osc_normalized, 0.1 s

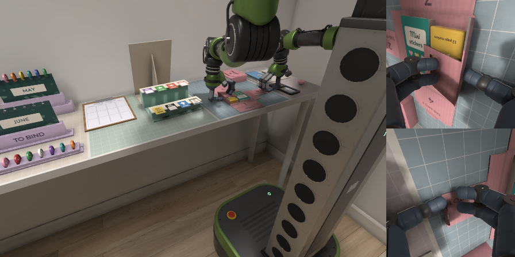R 337 -170 805, 4 42 -91, 8 90 42, 12, tips 0 -14 128, 12 15 131, -12 15 131. L 376 45 813, -5 -54 -84, 8 84 -54, 29, tips 0 23 129, 12 -23 130, -12 -23 130. Base. Camera -304 576 1199, 74 -39 -55, -48 -88 -3

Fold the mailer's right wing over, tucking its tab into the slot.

[-0.001, 0.002, 0.009, 0.000, 0.000, 0.000, 0.79, 0.000, 0.000, 0.000, 0.000, 0.000, 0.000, 0.000, 0.000, 0.000, 0.000, 0.000, 0.000, 0.000, 0.000, 0.000, 0.59, 0.000, 0.000, 0.000, 0.000, 0.000, 0.000, 0.000, 0.000, 0.000, 0.000, -0.001, -0.001]
